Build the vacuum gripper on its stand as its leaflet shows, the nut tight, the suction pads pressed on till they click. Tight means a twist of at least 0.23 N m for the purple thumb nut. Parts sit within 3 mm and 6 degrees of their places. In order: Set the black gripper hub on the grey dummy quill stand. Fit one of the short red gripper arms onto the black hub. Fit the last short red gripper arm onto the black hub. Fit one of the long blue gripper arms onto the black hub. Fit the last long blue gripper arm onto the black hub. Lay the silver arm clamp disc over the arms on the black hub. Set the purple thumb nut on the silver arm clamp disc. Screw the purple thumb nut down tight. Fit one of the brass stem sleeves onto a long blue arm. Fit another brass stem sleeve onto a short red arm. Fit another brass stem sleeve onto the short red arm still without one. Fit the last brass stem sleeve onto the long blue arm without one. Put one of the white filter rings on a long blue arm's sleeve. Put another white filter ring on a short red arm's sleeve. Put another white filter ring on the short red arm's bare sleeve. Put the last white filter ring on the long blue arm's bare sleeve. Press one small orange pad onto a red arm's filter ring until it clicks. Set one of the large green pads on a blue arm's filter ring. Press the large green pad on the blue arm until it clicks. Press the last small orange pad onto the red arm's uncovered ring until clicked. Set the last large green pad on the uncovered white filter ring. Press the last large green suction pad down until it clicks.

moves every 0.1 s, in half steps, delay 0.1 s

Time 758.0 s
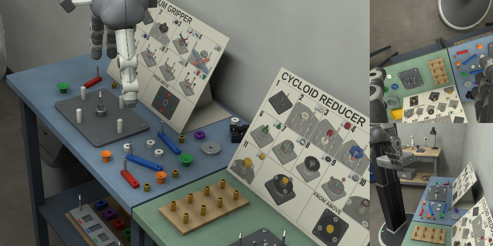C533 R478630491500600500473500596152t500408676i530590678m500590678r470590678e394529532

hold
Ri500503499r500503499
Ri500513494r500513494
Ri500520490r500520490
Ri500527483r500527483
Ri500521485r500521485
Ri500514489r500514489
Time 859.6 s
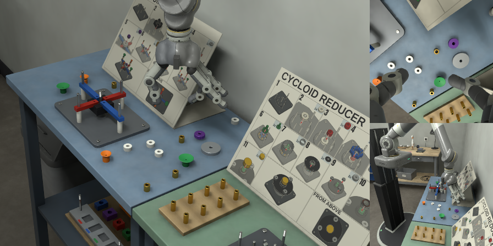C533 R507702585502600500600498497066t500449676i530621660m500538667r470622660e435562596

R547522489500476500500t500506498i500503498m500494498r500502498
R546524490500478500500t500499501i500504497m500500499r500503497
R546526490500478500500t500501495m500501500
R543530491500478500500t500505497i500499500m500495499r500502498
R541532490500478500500t500501497i500500499m500502501r500504496
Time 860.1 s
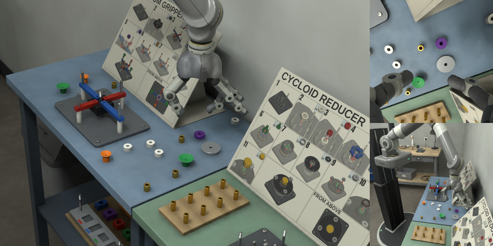C533 R519708582501600500598500519055t500458667i530624658m500537665r470621661e446571592

R538536491500480500500t500499498i500503497m500502501
R536538491500484500500t500499497i500503497r500503497
R529542494500486500500r500503497
R522544495501488498500i500503497r500503497
R514540497501492498500i500503497r500503497e515534498
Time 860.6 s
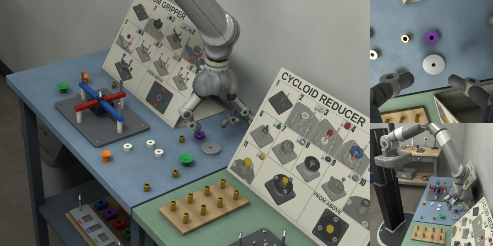C533 R528718580499600499594501535055t500460664i530619662m500538666r470619662e455584588

R507530500i500503497r500503497
R502516501i500506495r500503497
Ri500507494
Ri500508493
R500500500i500503497
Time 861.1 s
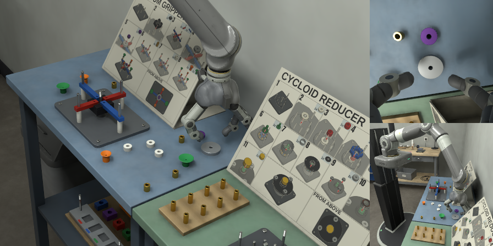C533 R530725580500600500593500538055t500459663i530623659m500538666r470616664e457590587

hold
R500504500
R498508499
R498510499
R500512500
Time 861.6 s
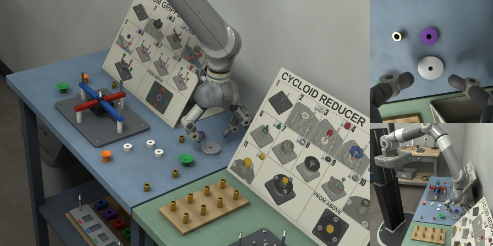C533 R530726580500600500593500538055t500459663i530624657m500538666r470616665e457590587

R500512500
R500510500
R500508500
R500510500
R500510500
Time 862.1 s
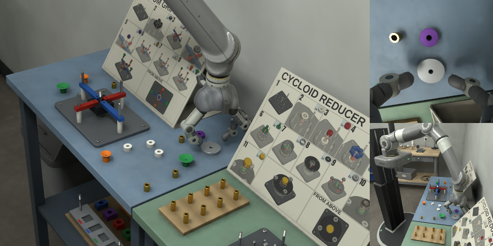C533 R530729580500600500593500538055t500459663i530624657m500538666r470616665e458592587

R500510500
R500510500
R498512499
R498510499
R500510500
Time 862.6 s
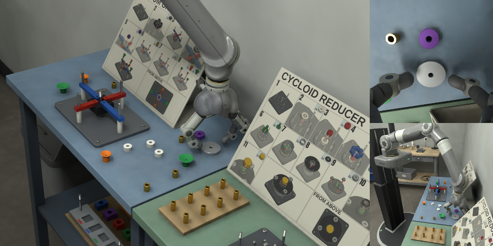C533 R530732580500600500593500538055t500459663i530624657m500538666r470616665e459594587

R500510500
R500512500
R500510500
R500510500
R500510500
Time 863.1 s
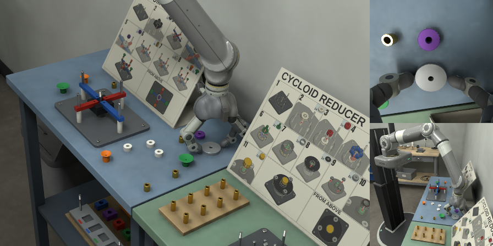C533 R530735580500600500593500538055t500459663i530624657m500538666r470616665e460597587

R500500500t500500501
Rm500501500
hold
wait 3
R500502500t500502498m500496495r500509492
R500504500t500505494m500495494
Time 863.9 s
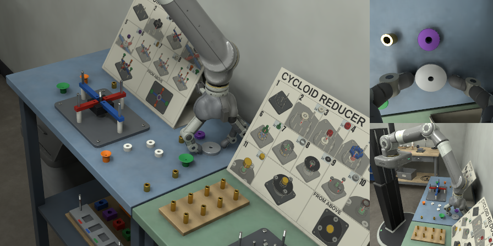C533 R530735580500600500593500538056t500459664i530624657m500539666r470616665e460597587

R500506500m500495495
Rt500503497m500500499
R500502500t500499503i500499501m500497500r500504496
Rt500500504i500494505m500495500r500501499
Ri500493506m500494498r500499500
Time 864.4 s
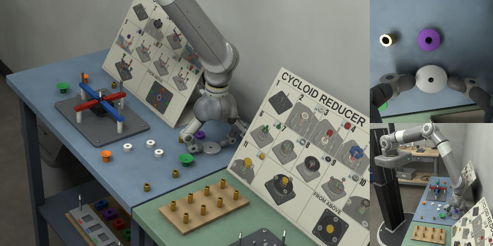C533 R530736580500600500593500538048t500463659i530624657m500535661r470620661e460597587

Rt500503500i500492506r500499501
R500500500t500503498i500493506
R500500500t500504496i500494505m500495498r500502499
R500498500
Ri500501499m500495499
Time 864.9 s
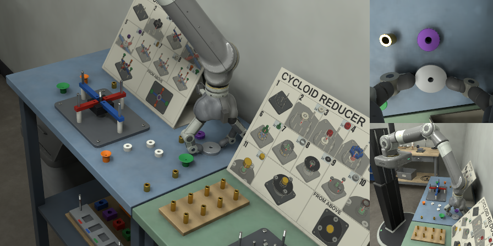C533 R530736580500600500593500538047t500462661i530615665m500533660r470617664e460597587

R500498500t500503499r500499501
R498494499i500502498r500498502
R491476499500498500500i500499501m500495499r500498501
R481454500500496500500t500503498i500496503m500495498
R454440498500490500500t500504498m500494498r500498501
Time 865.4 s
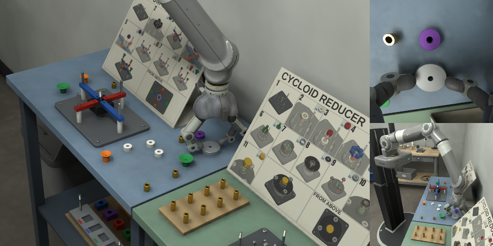C533 R529733580500600500592500538044t500464659i530615665m500531660r470615665e459594587

R427436497500486500500t500505498i500498501m500493498r500493505
R408440500500482500500i500497502m500492497r500492505
R404448504499480502500t500506498i500495503m500491497r500492505
R400454509499478502500i500493504m500490496r500493504
R401458517499476502500i500494504r500492504
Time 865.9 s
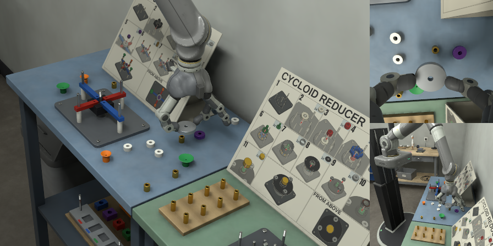C533 R510717580501600500586499551044t500464659i530609669m500531660r470607670e448570586

R401462524499474502500i500493504r500493504
R400468533501472503500r500494503e443446509
R403476544501470503500i500497501r500495502e445454513
R408482551499468502500i500497501
R412488559499466502500
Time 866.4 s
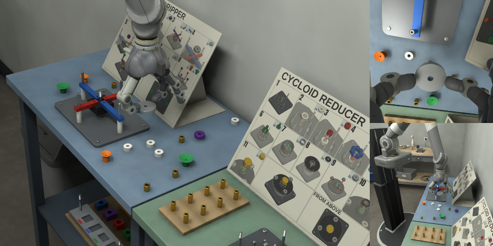C533 R483708588501600501570498571044t500464659i530600674m500531660r470597675e432553586

R413494566499466502500i500496502
R417500571500466500500
R423506572502466501500
R433512564502472501500
R447518552502478501500
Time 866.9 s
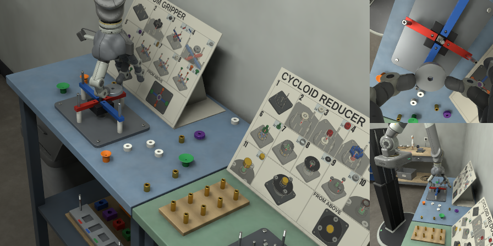C533 R459706607501600501543498590044t500464659i530596676m500531660r470595676e421547592

R466520536502484501500
R482520517502492501500
R494512506
hold
hold
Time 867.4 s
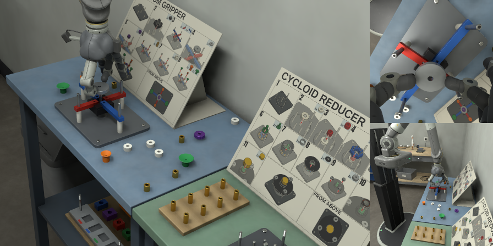C533 R451711615501600502532498595044t500464659i530596676m500531660r470595676e420549597

hold
R500500500
R500502500499500502500
R502502501495500504500
hold
R502502501
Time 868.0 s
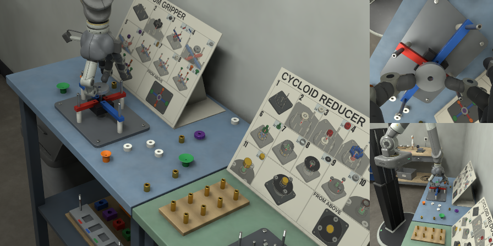C533 R451711615499600501532499595044t500464659i530596676m500531660r470595676e420550598

R501506498499500502500
R501508498
R502508501
R500510500
R498510499
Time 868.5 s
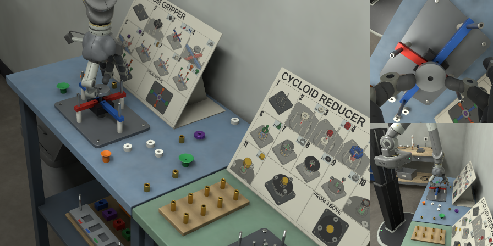C533 R452713615498600500532501595044t500464659i530596676m500531660r470595676e421552599

R500510500
R500510500
R500508500
R500508500
R500510500
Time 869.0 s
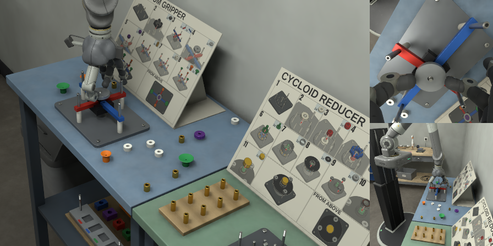C533 R452716615498600500532501595044t500464659i530596676m500531660r470595676e423554600

R500510500
R500510500
R498510499
R498508499
R501504498
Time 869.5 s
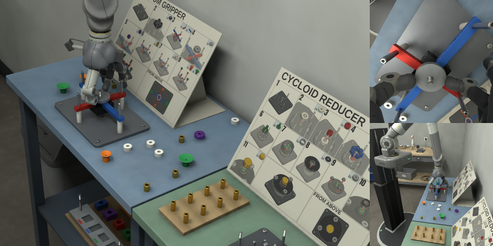C533 R451719615498600500532501595044t500464659i530596676m500531660r470595676e425556601

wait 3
Rt500503499m500495498
R500500500t500501500m500499500
Rt500499502m500502500
Rt500498503
hold
R500496500
R501480498
R505462491500502500500t500501499i500505497m500502501r500505497
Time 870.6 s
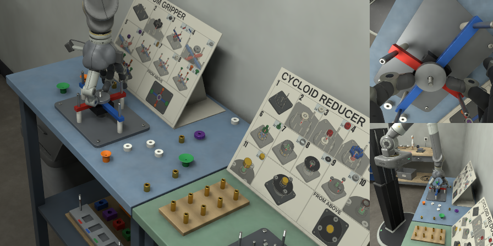C533 R452719615498600500532501595048t500461662i530596676m500533660r470595676e425556601

R524452472501512505500t500501498i500517490r500515492
R545454450504524509500i500519489r500517491e509476451
R565466436503532511500i500519488m500501501r500520487e526490450
R572482432503538514500t500500499i500513490r500515489e542504451
R578494433504542512500i500508493r500511492
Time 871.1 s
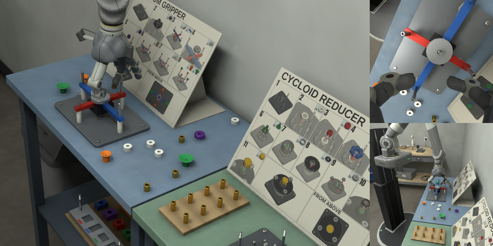C533 R460708606493600503546501589049t500463660i530615665m500535661r470613666e425550591

R584502436505544510500i500505495r500506495
R587510443506548506500
R589516451505554503500r500501499
R591522469505560499500i500501499
R594526485503564495500
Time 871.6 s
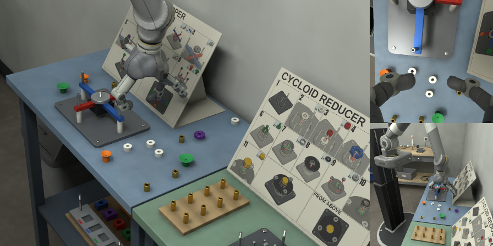C533 R481709590488599511577502564049t500463659i530624657m500535662r470624658e440557580

R594528499501568494500
R593530512500568493500
R591534520496566491500
R586536529496562491500
R573536530497552493500
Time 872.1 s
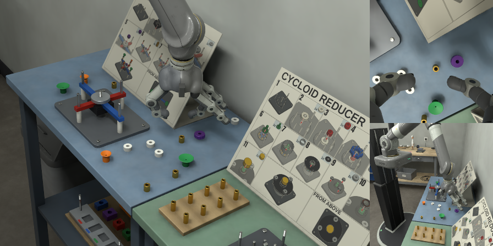C533 R509718589501599516600499500049t500463659i530624657m500535662r470624657e449571585

R557534526497542493500e506556551
R536528515499526495500
R517522510498512496500
R507512504499504497500
hold
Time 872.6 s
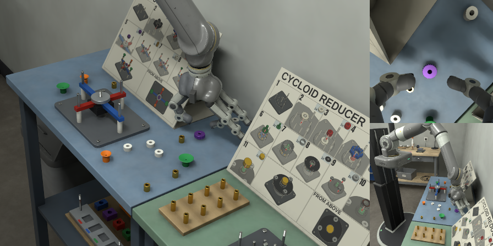C533 R523726594509599511594495467049t500463659i530624657m500536662r470624657e451584595

hold
hold
R497514501t500504499m500496499
R497530501t500505499m500495499
R497538501
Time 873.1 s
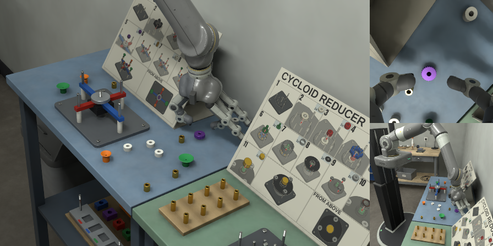C533 R523728595510599512594495466048t500463659i530624657m500535661r470624657e452585595

R500536500m500497499
R500530500t500502499m500499499
R500518500m500499500
R500508500m500499500
R500502500
